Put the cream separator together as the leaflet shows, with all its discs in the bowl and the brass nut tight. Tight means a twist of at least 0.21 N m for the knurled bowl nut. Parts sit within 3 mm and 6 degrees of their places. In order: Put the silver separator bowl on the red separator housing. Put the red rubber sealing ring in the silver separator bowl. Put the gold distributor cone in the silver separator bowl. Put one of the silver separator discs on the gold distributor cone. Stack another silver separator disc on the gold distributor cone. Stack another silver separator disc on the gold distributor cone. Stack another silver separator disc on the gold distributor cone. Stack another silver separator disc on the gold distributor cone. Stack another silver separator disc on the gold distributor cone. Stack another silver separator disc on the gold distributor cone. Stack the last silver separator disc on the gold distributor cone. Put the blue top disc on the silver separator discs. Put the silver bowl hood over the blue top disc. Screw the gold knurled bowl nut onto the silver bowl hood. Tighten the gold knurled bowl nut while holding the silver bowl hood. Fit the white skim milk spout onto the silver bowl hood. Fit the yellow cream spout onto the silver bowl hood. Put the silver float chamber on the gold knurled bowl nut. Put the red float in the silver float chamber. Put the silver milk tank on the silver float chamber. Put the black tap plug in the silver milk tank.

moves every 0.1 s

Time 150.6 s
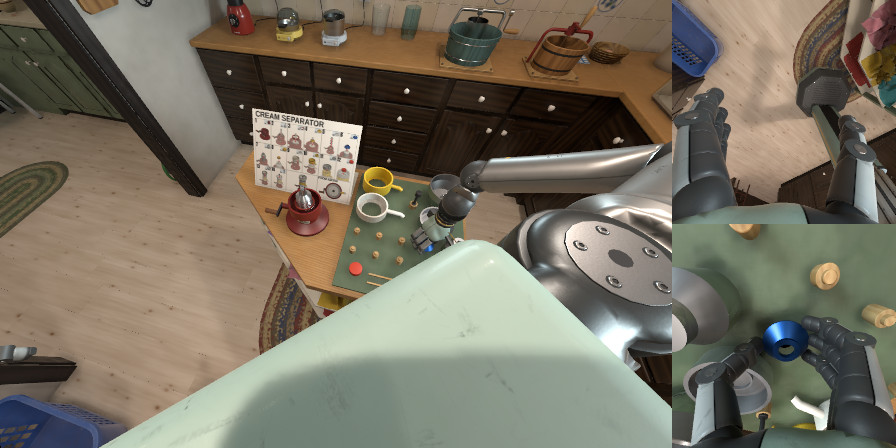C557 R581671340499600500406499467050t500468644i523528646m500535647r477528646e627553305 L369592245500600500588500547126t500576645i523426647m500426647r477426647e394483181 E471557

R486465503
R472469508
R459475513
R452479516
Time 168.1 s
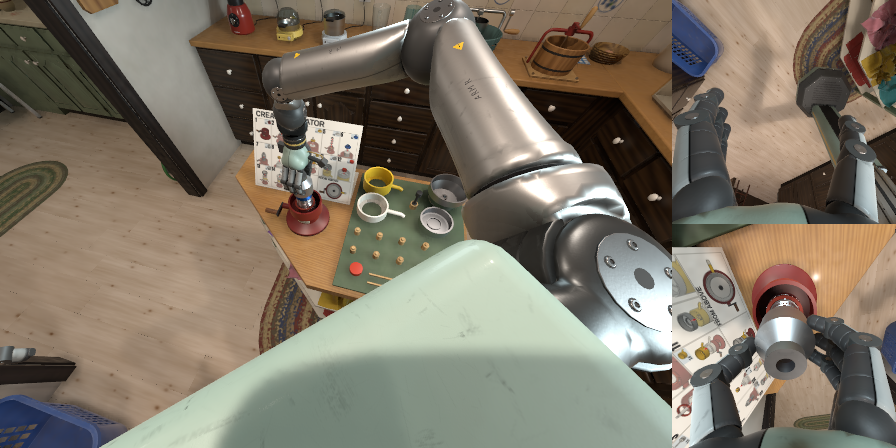C557 R474634375499600500458500409063t500460645i523534646m500541647r477535646e539533348 L369592244500600500588500547126t500576645i523426647m500426647r477426647e395483181 E471557

R502536499
R501531500
R501522499
R502513499
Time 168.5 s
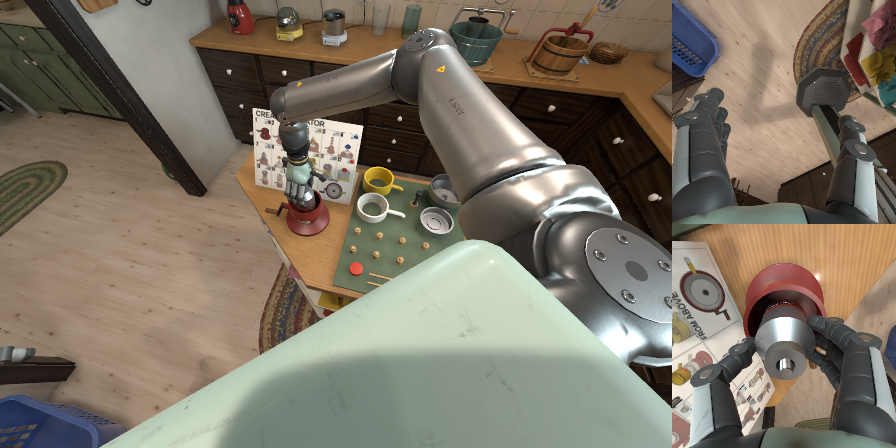C557 R474646375499600500458500409063t500460645i523534646m500541647r477535646e537541349 L369592244500600500588500547126t500576645i523426647m500426647r477426647e395483180 E471557

R501505499
R501501499
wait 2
Rt500507500i500498500m500494500r500497500
Rt500499500i500500501m500499500r500499500
Ri500501500m500501500r500501500
hold
Rt500500499i500501500m500501500r500501500
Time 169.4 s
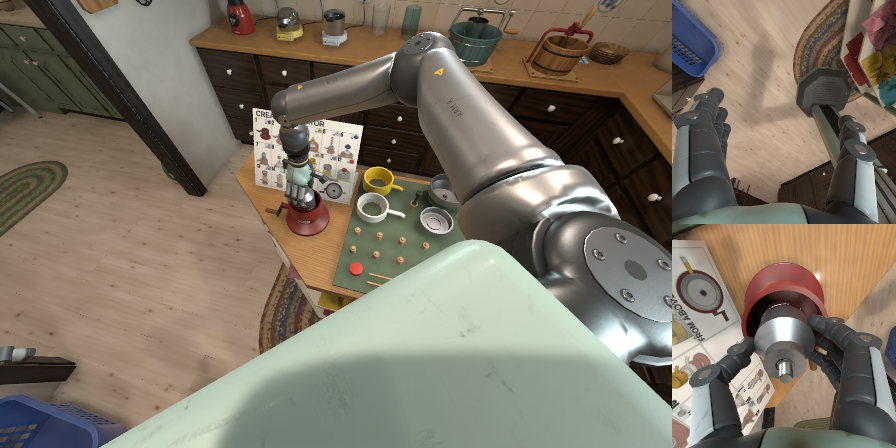C557 R474647375499600500458500409067t500458645i523535646m500542647r477536647e537542349 L369592244500600500588500548126t500576645i523426647m500426647r477426647e395483181 E471557

Rt500499500i500502500m500501500r500502500
Rt500495500i500506500m500505500r500505500
Rt500491500i500512500m500508500r500510500
Ri500511500r500510500
Rt500496500
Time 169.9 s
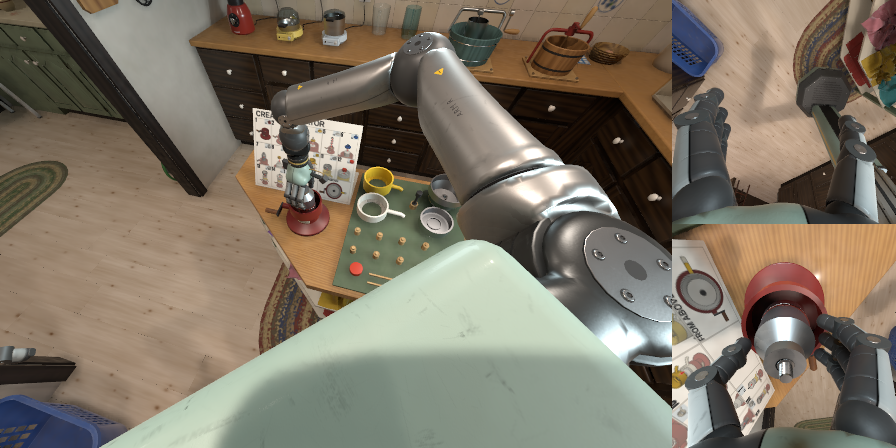C557 R474647375499600500458500409081t500451645i523546647m500549647r477546647e537542349 L369592244500600500588500548126t500576645i523426647m500426647r477426647e395483181 E471557

Rm500500499
Rm500499500
hold
Rm500499500
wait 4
R501495499
R501488499
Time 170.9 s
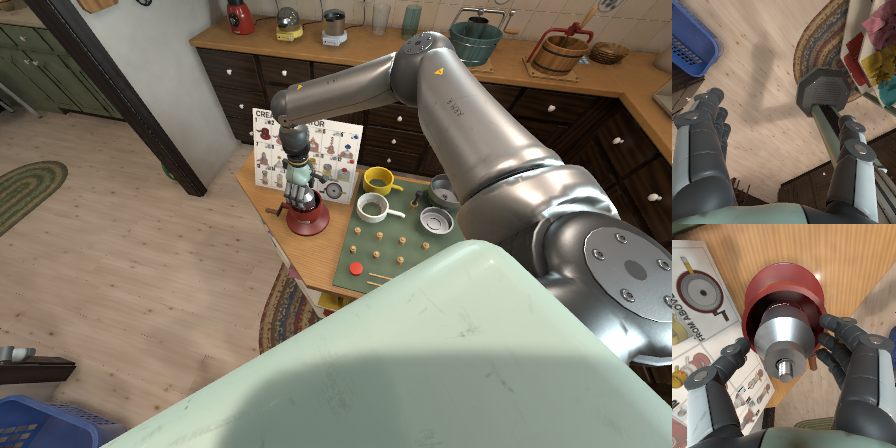C557 R474647375499600500458500409080t500451645i523548646m500548647r477548647e537542349 L369592244500600500588500547126t500576645i523426647m500426647r477426647e395483181 E471557

R501479500e500487499
R502472500500500499500e499482498
R502472499e497482497
R501478499500500499500e499489498
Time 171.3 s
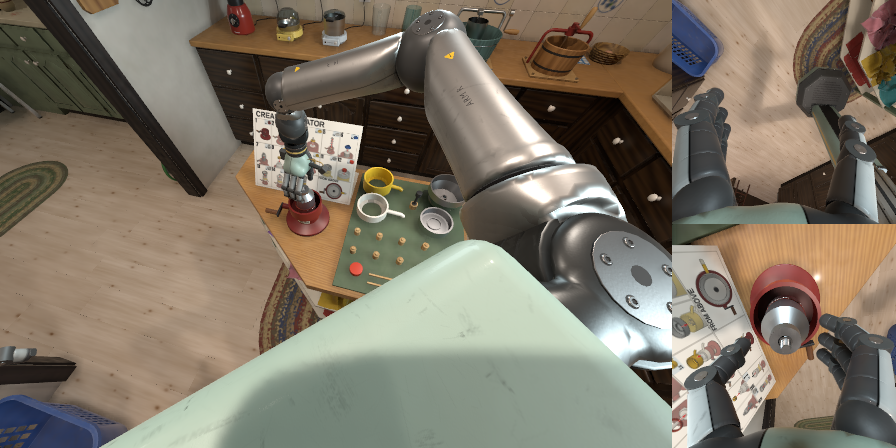C557 R474637375500600501458500409080t500451645i523548646m500548647r477548647e537535349 L369592244500600500588500548126t500576645i523426647m500426647r477426647e395483181 E471557

R501485499e498495499
Re497496499
R502499500
hold
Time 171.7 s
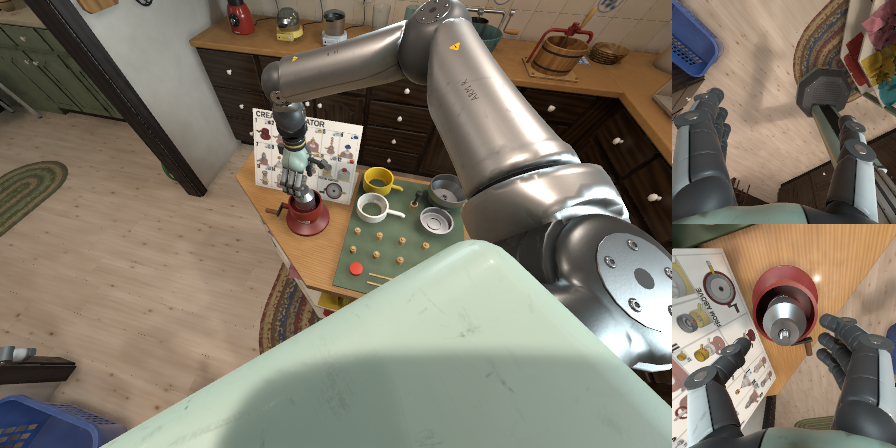C557 R474633375500600500458501409080t500451645i523548646m500548647r477548647e538533348 L369592244500600500588500548126t500576645i523426647m500426647r477426647e395483181 E471557

hold
Rt500498501i500503500m500501501r500504500
R501499499t500492502i500513500m500508501r500513500
Rt500485502i500534495m500517501r500534495
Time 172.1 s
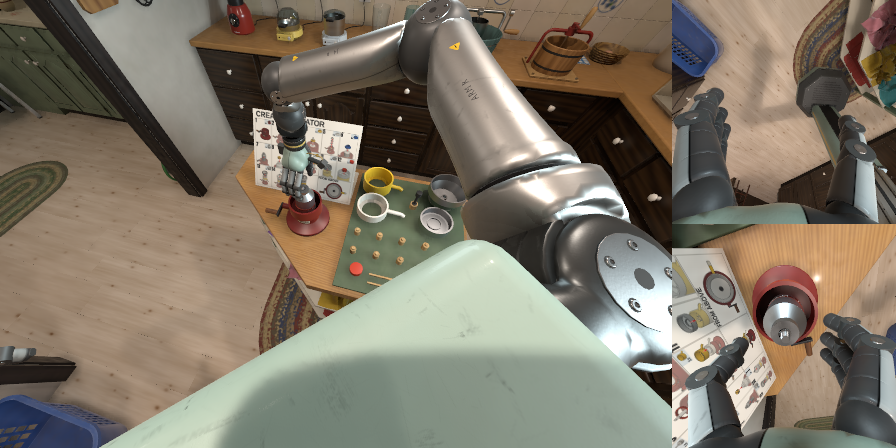C557 R474633375500600500458500409090t500446646i523556647m500553648r477557647e538533348 L369592244500600500588500547126t500576645i523426647m500426647r477426647e395483181 E471557

Rt500478500i500542489m500521500r500546486
Rt500484500i500536485m500517499r500539482
Rt500491499i500523486
Rt500493498r500509493
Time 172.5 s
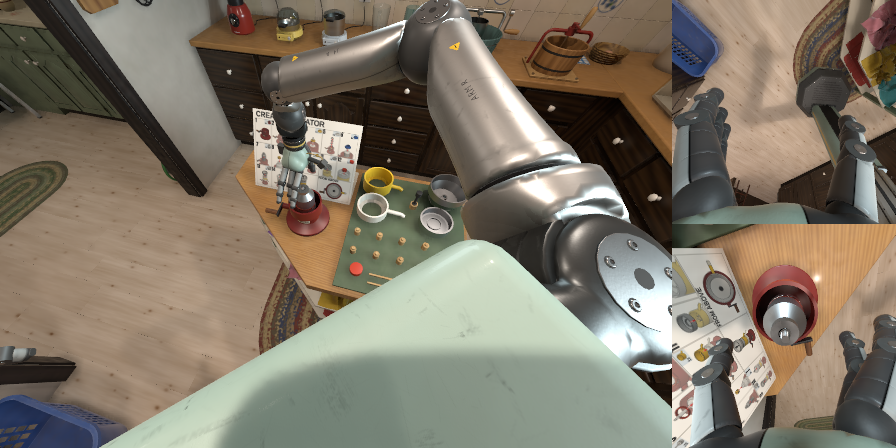C557 R474633375500600500458500409126t500428646i523599632m500573647r477600630e538533348 L369592244500600500588500547126t500576645i523426647m500426647r477426647e395483181 E471557

Rt500496499i500505496r500503498
Rt500497499i500502498
Li500498499r500498499
Li500491496r500491496
Li500483491r500483491
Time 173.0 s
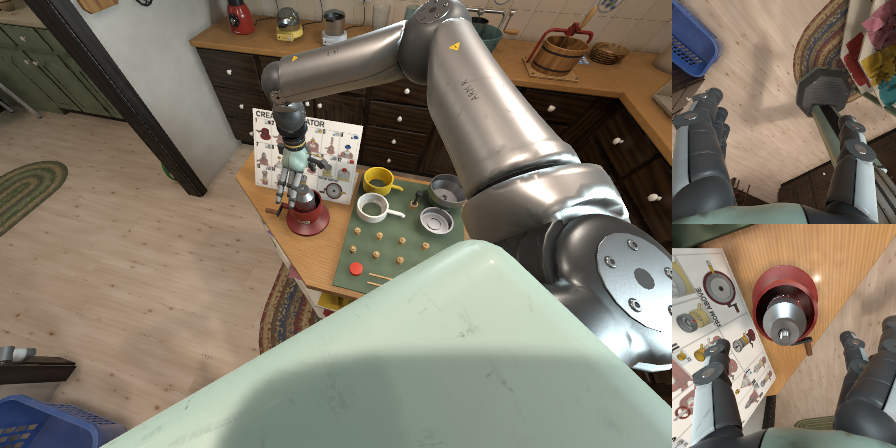C557 R474633375500600500458500409126t500425645i523602629m500574647r477602629e538533348 L369592244500600500588500547126t500576645i523423645m500426647r477423645e395483181 E471557

Li500481489r500481489
Ri500500501 Li500481487r500481487
Li500486490r500486490
Li500492494r500492494
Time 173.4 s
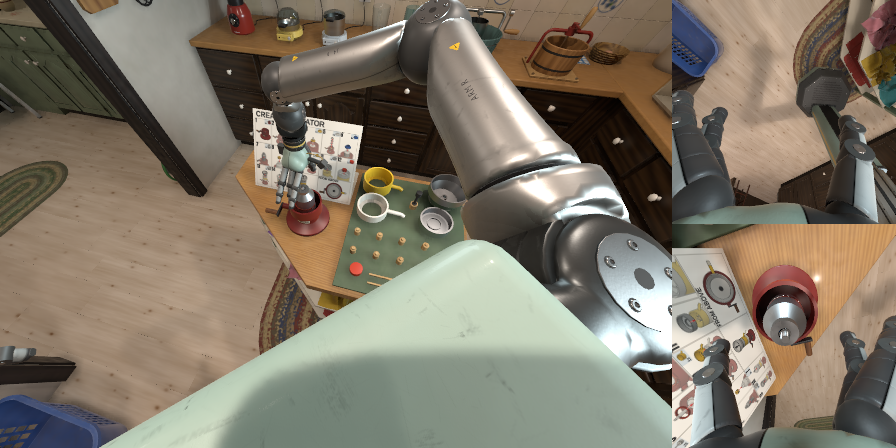C557 R474633375500600500458500409126t500425645i523603629m500574647r477602630e538533348 L369592244500600500588500547126t500576645i523400631m500426647r477400631e395483181 E471557

hold
hold
hold
Ri500500499 L502501501501499500500
L502503503502498499500
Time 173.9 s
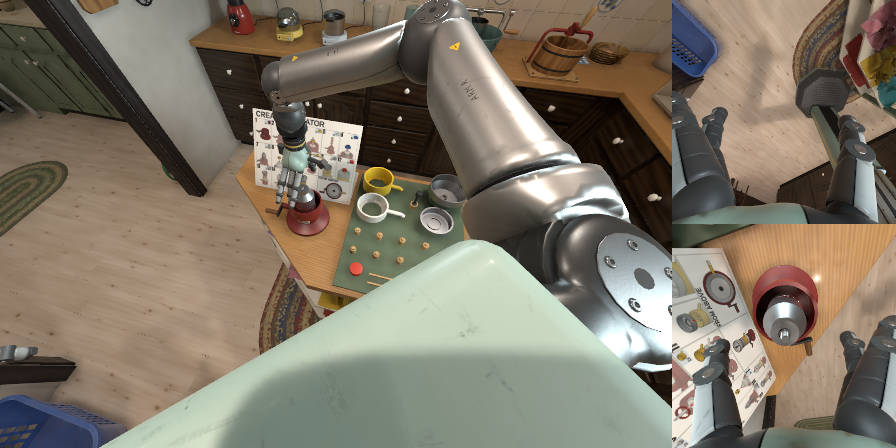C557 R474633375500600500458500409126t500425645i523601631m500574647r477602630e537533348 L369593245500600501588499548126t500576645i523397629m500426647r477397629e395484181 E471557

Ri500501499 L502506504504498497500
L503510507505497496500
Ri500503498 L504513509506495495500
Ri500503497 L505515511507493493500e485517496
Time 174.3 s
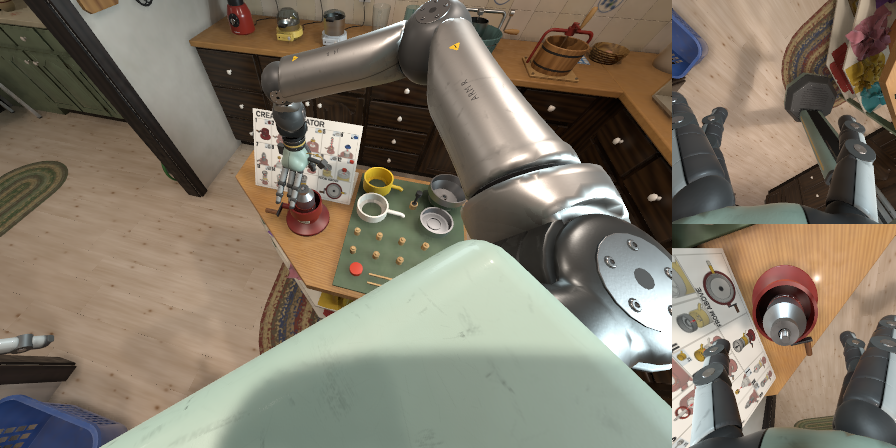C557 R474633375500600500458500409126t500425645i523601631m500574647r477602630e538533348 L370598249507599509584489553126t500576645i523397629m500426647r477397629e390489178 E471557

Ri500502498 L506517514509492492500e484520494
L507519517510492491500e482524493
L509522520511490490500e480529492
L510523521511489489500e479534492
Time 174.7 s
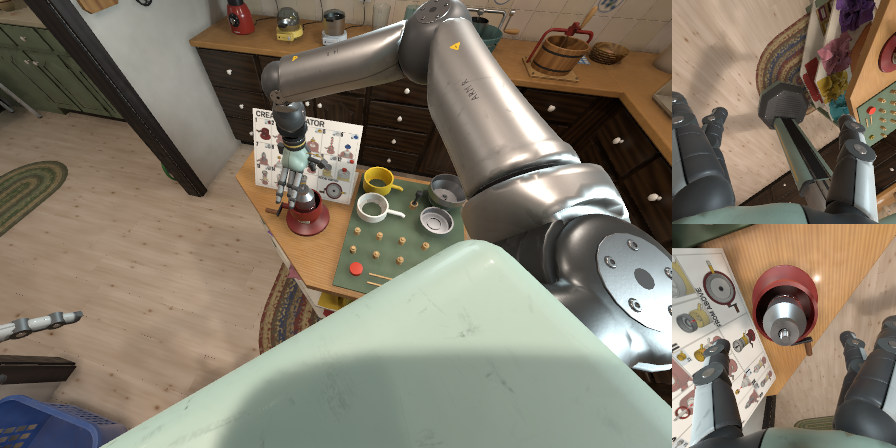C557 R474633375500600500458500409126t500425645i523602629m500574647r477602630e538533348 L373607257519595525573469561126t500576645i523397629m500426647r477397629e383499175 E471557

L512524524512488487500e479538491
L514525526512486486500e479542492
L516525527512485484500e481544493
L519525529512485483500
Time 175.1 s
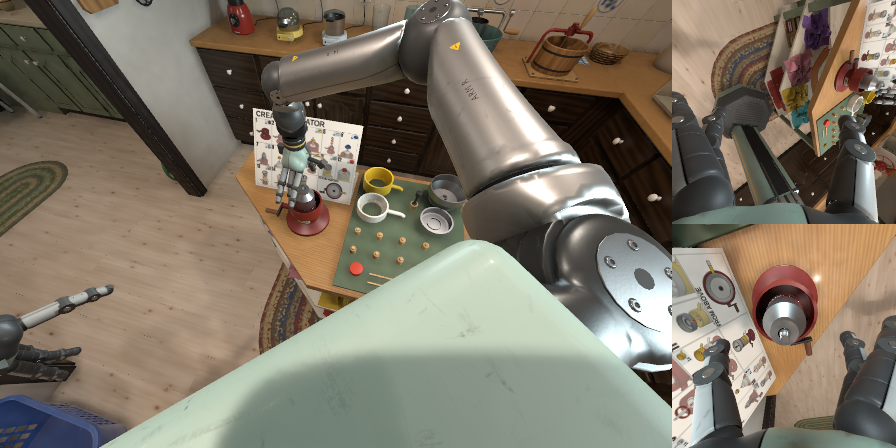C557 R474633375500600500458500409126t500425645i523602629m500574647r477602630e538532348 L379618269532583546549444566126t500576645i523397629m500426647r477397629e375516171 E471557

L520525530511484482500
L523524532510484481500
L525523532510483479500
L528523532509483478500
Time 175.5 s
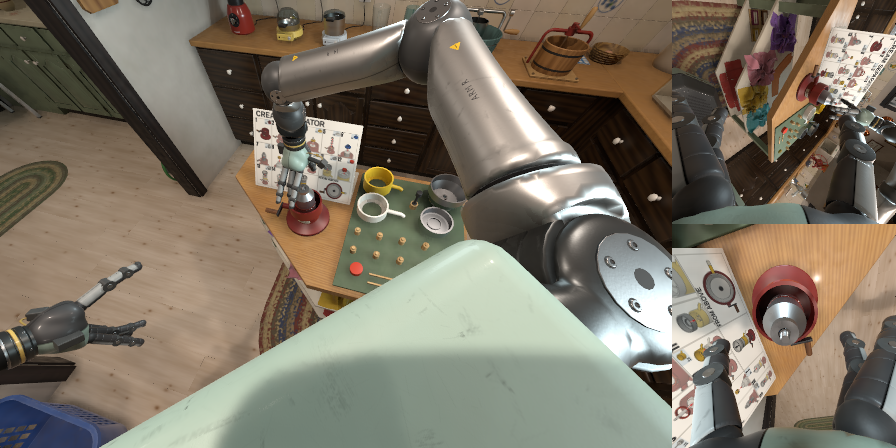C557 R474633375500600500458500409126t500425645i523602629m500574647r477602630e538532348 L389629284541563566512424564126t500576645i523397629m500426647r477397629e369539171 E471557

L530521532508484478500
L533520532507484477500
L535519531505485476500e504559510
L537517530504486476500e506555514
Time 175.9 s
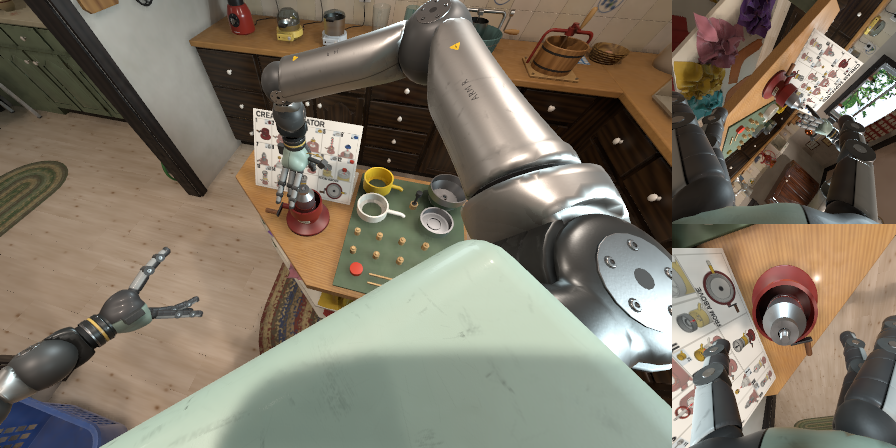C557 R474633375500600500458501409126t500425645i523602629m500574647r477602630e538533348 L403638299543541581470422555126t500576645i523397629m500426647r477397629e369565173 E471557

L539514530504486475500e510554516
L540513528503487475500e514553516
L542510526502488476500e516550518
L543509524502489477500e518547519
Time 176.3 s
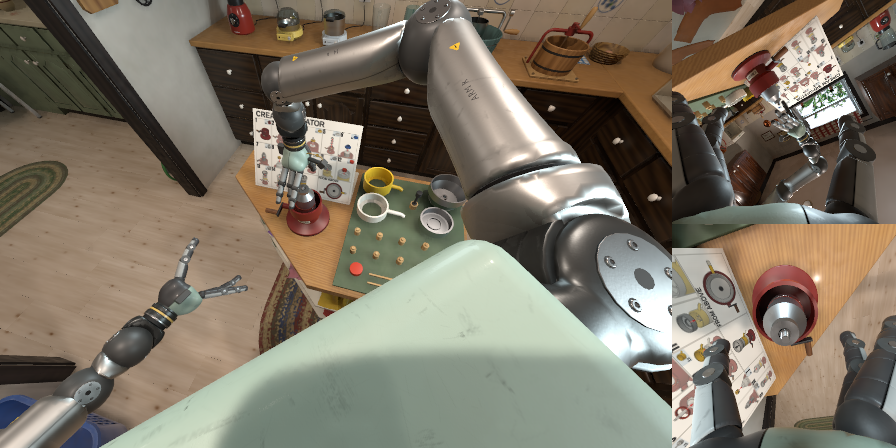C557 R474633375500600500458500409126t500425645i523602629m500574647r477602630e538532348 L420643311538522590434439543126t500576645i523397629m500426647r477397629e374587180 E471557

L542506522501491478500e520542520
L542503521500492478500e521539520
L541502519500492479500e522535520
L539500516500493481500e522531520
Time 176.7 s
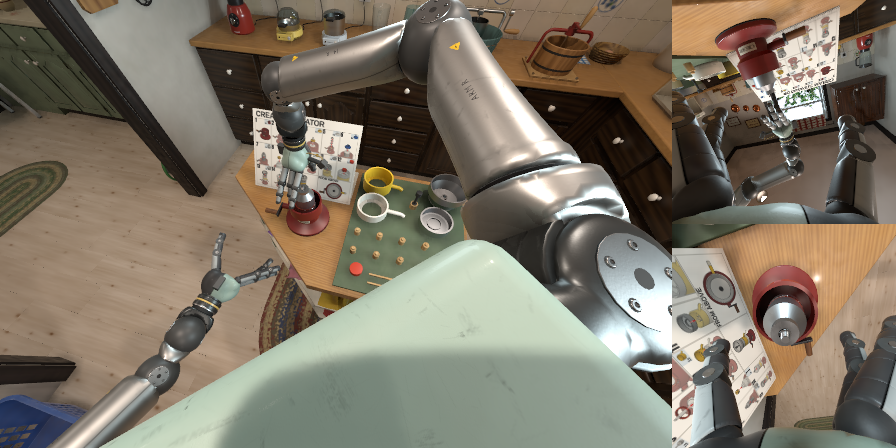C557 R474633375500600500458500409126t500425645i523602629m500574647r477602630e537533348 L438645320532510594413464534126t500576645i523397629m500426647r477397629e383604189 E471557

L537498514500495482500e521527519
L535498512500496484500e521524517
L532497510500497485500e520520516
L528497508499497487500e517517515
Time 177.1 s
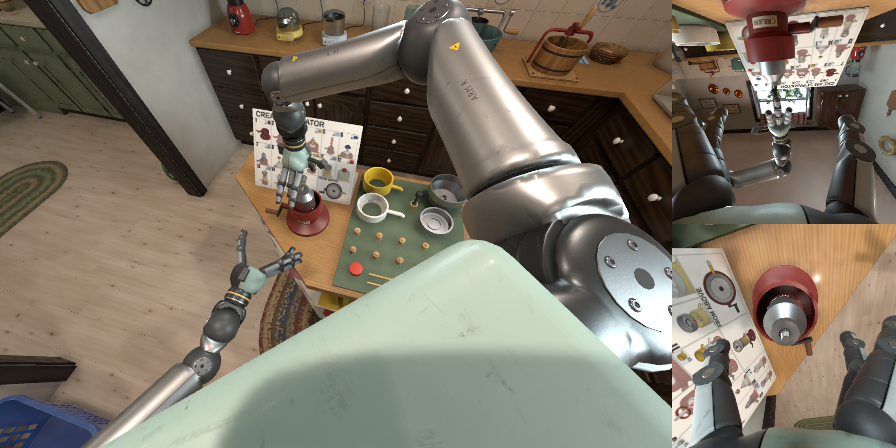C557 R474633375500600500458500409126t500425645i523602629m500574647r477602630e537533348 L452644326528503596405486528126t500576645i523397629m500426647r477397629e392615196 E471557

L524496507499497489500e515514513
L520495505500498491500e513511511
L516496503500499494500e510508509
L512498502500499496500e506505506
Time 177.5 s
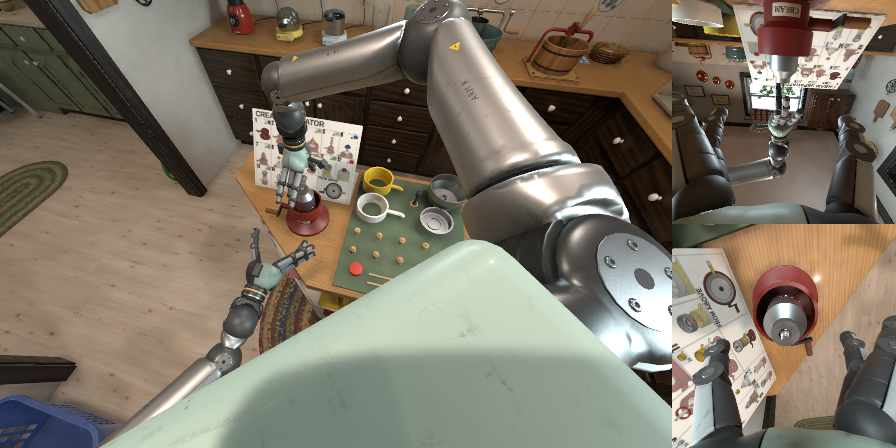C557 R474633375500600500458500409126t500425645i523602629m500574647r477602630e537533348 L460642328526500597403498526126t500576645i523397629m500426647r477397629e397619200 E471557

L506498501500500497500e504503504
L502499500e501501502
Le500500501
hold
hold
L501499499
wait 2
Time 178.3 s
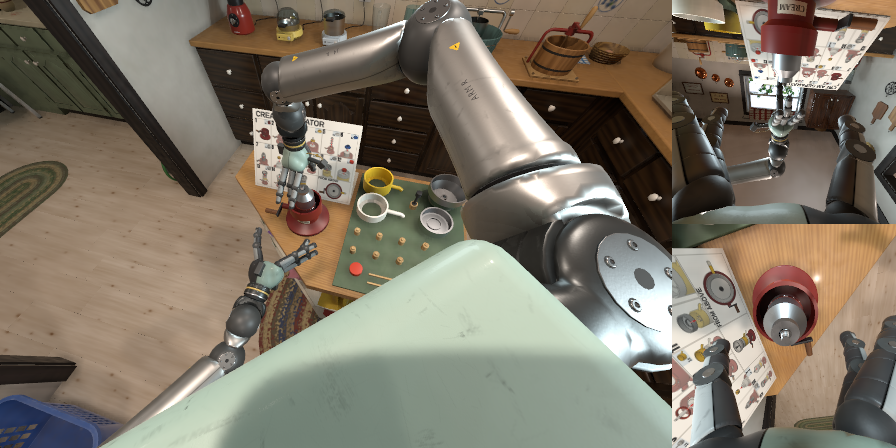C557 R474633375500600500458500409126t500425645i523602629m500574647r477602630e537533348 L461642328526500597403500526126t500576645i523397629m500426647r477397629e399620201 E471557

L501498498
hold
hold
hold
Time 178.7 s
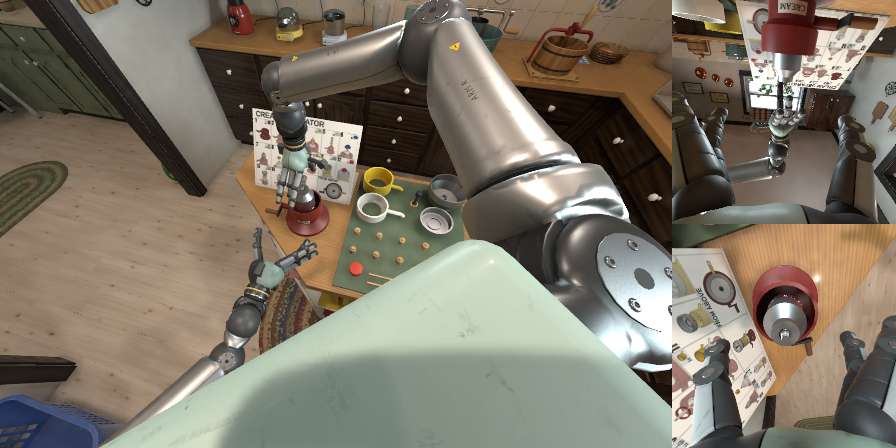C557 R474633375500600500458500409126t500425645i523602629m500574647r477602630e537533348 L461642328526500597403500526126t500576645i523397629m500426647r477397629e399620201 E471557

R509501496500498500500t500503500m500497500 Lt500497500m500503500
R518503492500495500500t500506500m500494500 Lt500493500m500507500
R529506489500492500500t500509500m500491500 Lt500491500m500509500
R537508486500490500500t500510499m500490499 Lt500490500m500510500
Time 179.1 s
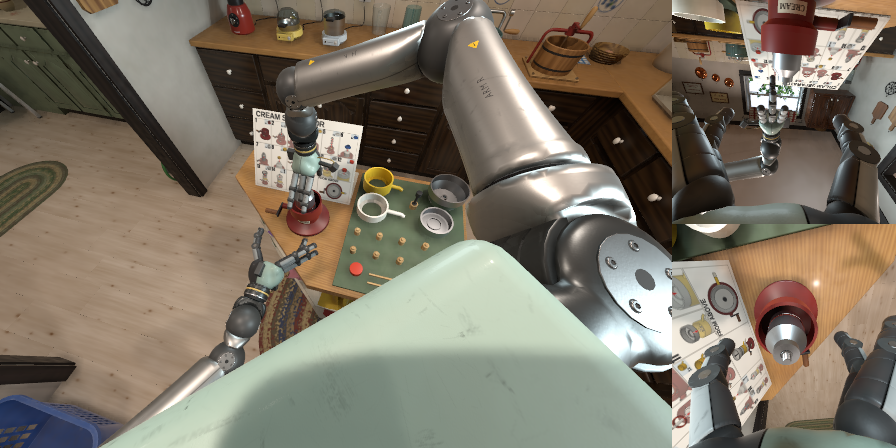C557 R483635372500600500466501406115t500433646i523602629m500565647r477602630e545532349 L461642328526500597403500526115t500568645i523397629m500435647r477397629e399620201 E471557

R543510482500487500500t500509499m500490499 Lt500491500m500510500
R546512479500484500500t500508499m500490499 Lt500492500m500510500
R546512478500483500500t500506500m500490500 Lt500494500m500504500
R545512477500483500500t500506500m500490500 Lt500494500m500504500
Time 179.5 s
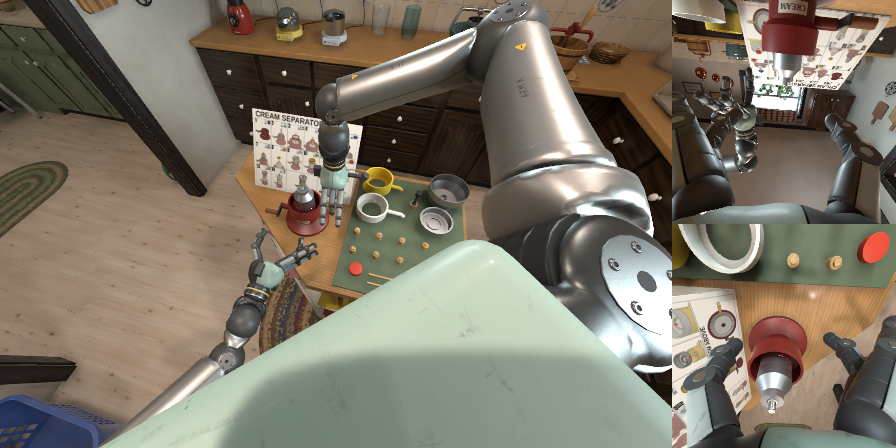C557 R503641363500600501489501401093t500441645i523602629m500552646r477602630e563533348 L461642328526500597403500526097t500559646i523397629m500444647r477397629e398620201 E471557

R542511476499483500500t500507500m500489500 Lt500498500m500501500
R540511476499482500500t500508500m500489500e540512491 Lt500498500i500501501m500513500r500501501
R539510476500482500500t500509500m500488500e539515489 Lt500503499i500501500m500501500r500501500
R538510475500483500500t500509500m500488500e540518486 Lt500499499m500500499
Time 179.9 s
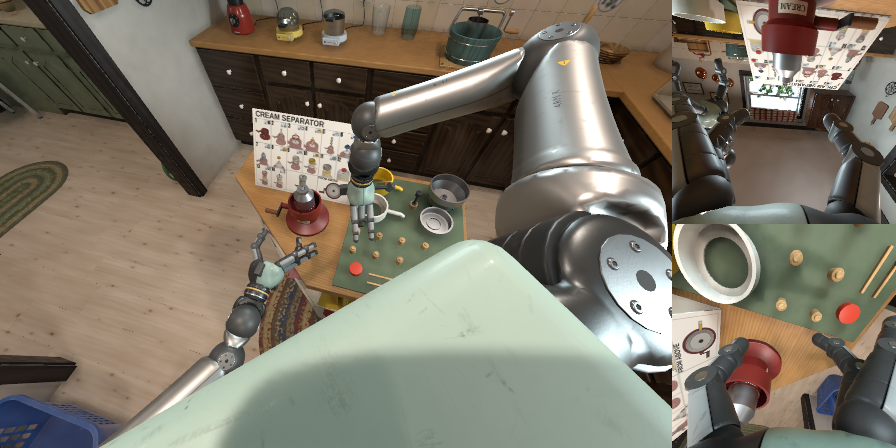C557 R520646353499600501516501401071t500450645i523602629m500539646r477602630e582538344 L461642328526500597403500526090t500558645i523399631m500450647r477399631e398620201 E471557

R537510474500483499500t500509499m500495500e538516485 Li500499499m500499500r500499499
R536511474500482499500t500509499m500495500e534511484 Lt500490501i500499499m500515500r500499499
R534510474500482500500t500508500m500496500e534511481 Lt500497500i500497498m500499500r500497498
R534511472500483500500t500509500e535517478 Li500496496r500496496
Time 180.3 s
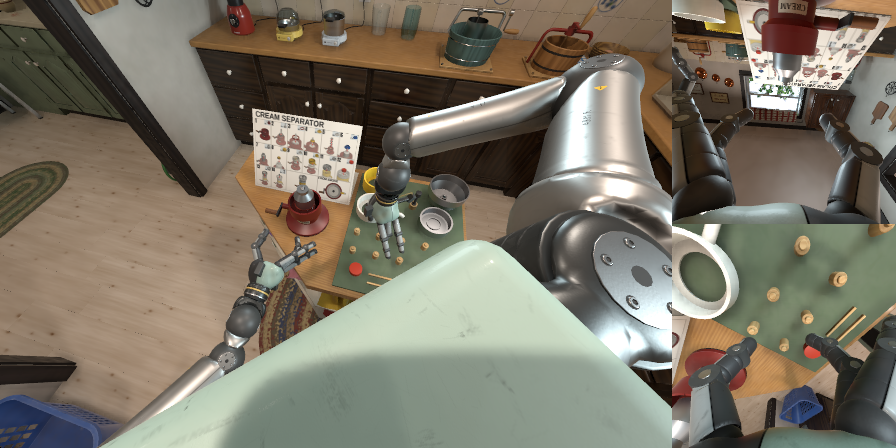C557 R536651342500600501542501409055t500459645i523602629m500532646r477602630e598544336 L461642328526500597403500526081t500553646i523400632m500454647r477400632e398620201 E471557

R534510472500483500500t500501500m500499500 Li500497497r500497497
R534510471500482500500t500505500i500498502m500491499r500498501 Li500498498r500498498
R533510469500482500500t500501500i500501500m500499500r500500499
R533511468500483500500t500505500m500501500r500501499
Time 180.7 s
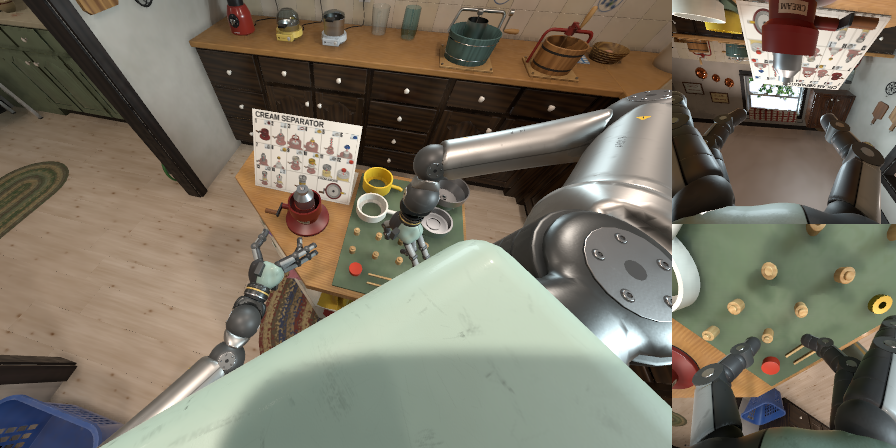C557 R550656329500600500565501424048t500463645i523603629m500528646r477601630e613550323 L461642328526500597403500526088t500554645i523398629m500448647r477398629e398620201 E471557

R533511466500483500500t500502500m500499500
R533511464500482500500t500507499i500498502m500490498r500499501
R533511462500482500500t500502500i500500499m500502500r500501500
R533512461500483500500t500502500e524495454
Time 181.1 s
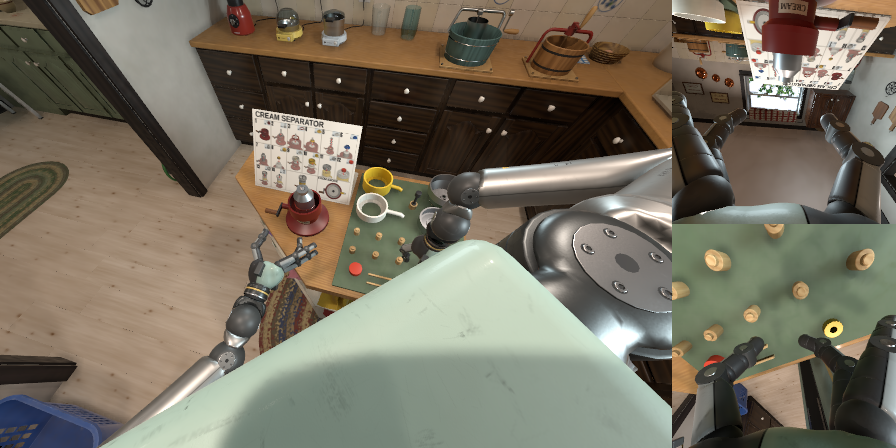C557 R565661314499600500582501443042t500467645i523600631m500526646r477603629e627553304 L461642328526500597403500526088t500554645i523398629m500448647r477398629e398620201 E471557

R531511461500485500500i500502498r500501500
R529510464500487500500i500504496
R521507473501490500500i500504496
R514505480500493500500e505488484
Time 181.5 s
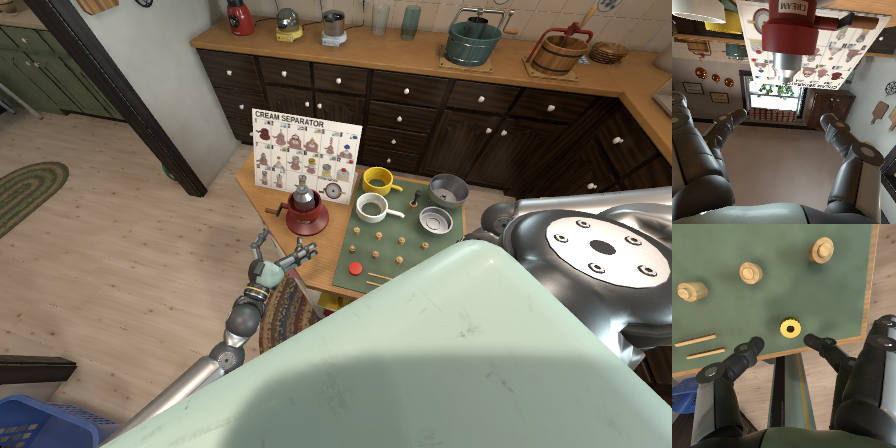C557 R576665301500600500591500459046t500467645i523599632m500531646r477601630e634548286 L461642329526500597403500526088t500554645i523398629m500448647r477398629e398620202 E471557

R507502489500497500500
Rr500502498
R499499499
hold
hold
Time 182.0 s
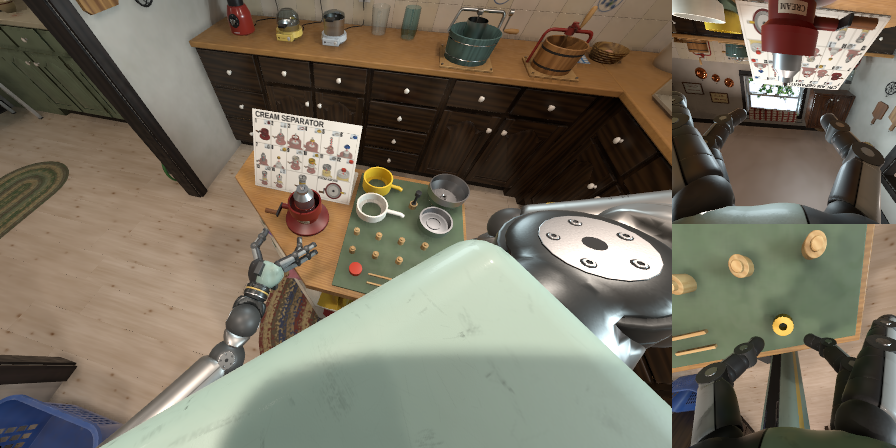C557 R577666299500600500592500460046t500467645i523599633m500531646r477601631e634545285 L461642329526500597403500526088t500554645i523398629m500448647r477398629e398620201 E471557

Ri500504496
R499499499 L499499498
R498500498
hold
Ri500504496
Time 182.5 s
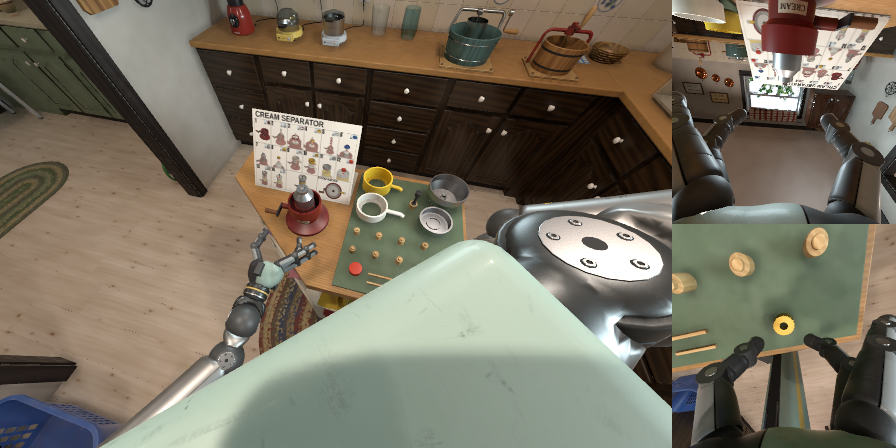C557 R577666299500600500592500460046t500467645i523598633m500531646r477601631e634546285 L461642328526500597403500526088t500554645i523398629m500448647r477398629e398620201 E471557

L499499498
hold
R500505499i500504496
R501515500e495502518
R501522500e492504526
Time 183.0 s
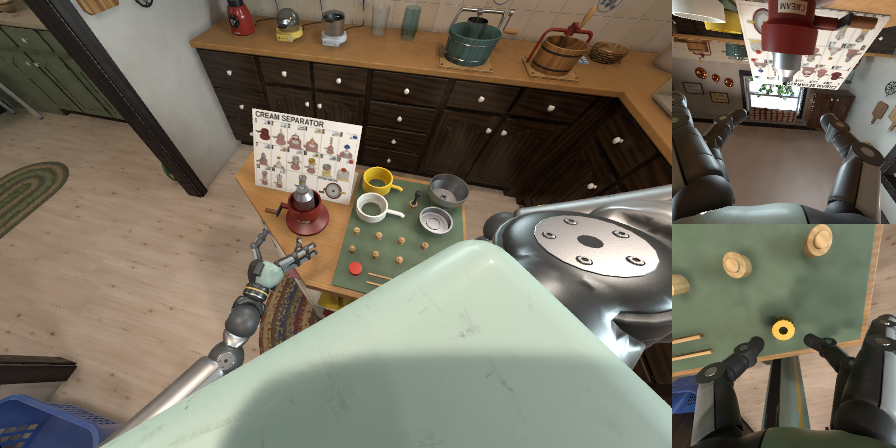C557 R577670299500600500592500460046t500467645i523598633m500531646r477601631e633546289 L461642328526500597403500526088t500554645i523398629m500448647r477398629e398620201 E471557

R500524500i500504496e490507528
R500518500e492507519
R500507499e497503508
Ri500507494
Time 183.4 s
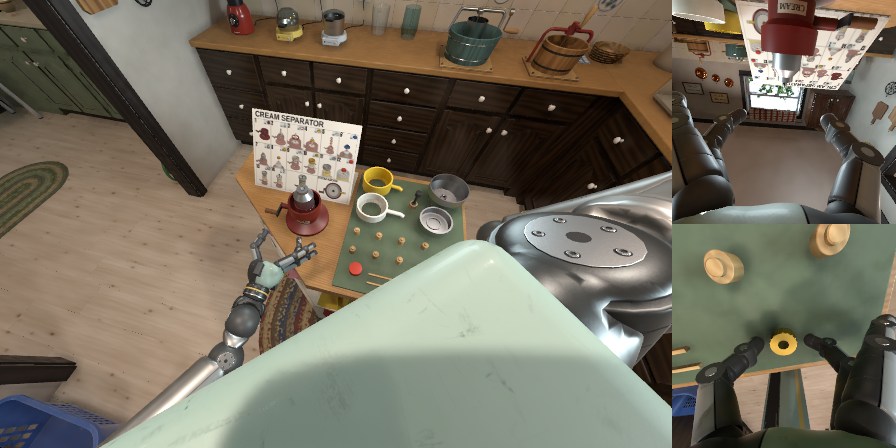C557 R577677299500600500592500460046t500467645i523598633m500531646r477601631e630548297 L461642328526500597403500526088t500554645i523398629m500448647r477398629e398620201 E471557

hold
Ri500504496
Rt500503500i500501499m500497500r500502498
Rt500504500m500496500
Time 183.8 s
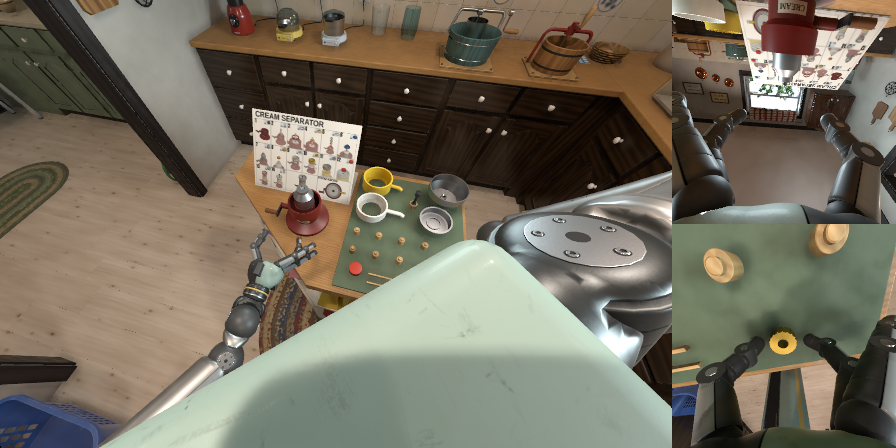C557 R577677299500600500592500460043t500469645i523601631m500530646r477601631e630548297 L461642328526500597403500526088t500554645i523398629m500448647r477398629e398620201 E471557

Rt500505500m500496500
Rt500504500m500496500r500502498
Rt500504500m500496500
Rt500504500m500496500
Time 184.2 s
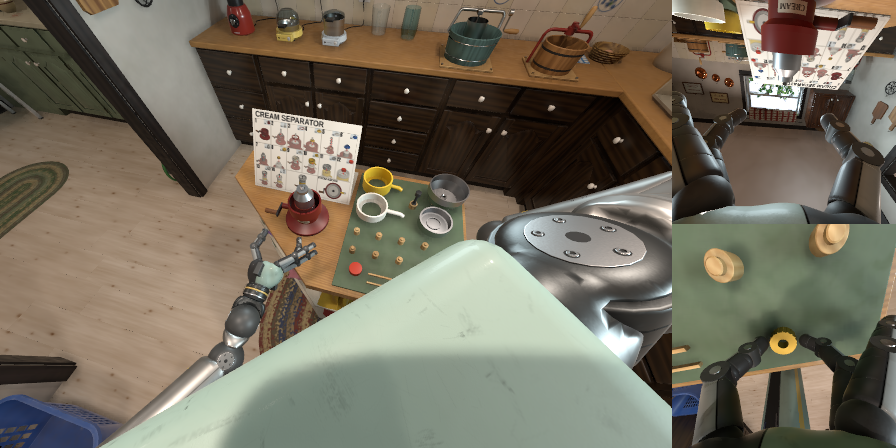C557 R577677299500600500592500460034t500473645i523601631m500525646r477600632e630548297 L461642328526500597403500526088t500554645i523398629m500448647r477398629e398620201 E471557

Rt500504500m500496500
Rt500504500m500496500
Rt500504500m500496500
Rt500499500m500496500
Rt500506498i500500499m500490497r500501499
